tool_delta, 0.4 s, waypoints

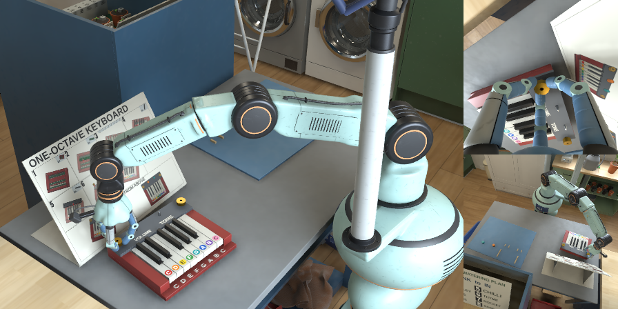R -275 1074 1109, -1 100 1, 6 -1 100, 18, tips 0 -16 146, 14 10 146, -17 9 146. Base. Camera 1140, 1 59 81, 100 -1 0

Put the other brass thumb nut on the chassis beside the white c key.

R502501501500500607486t500513493i482492490m520488488 B500500500
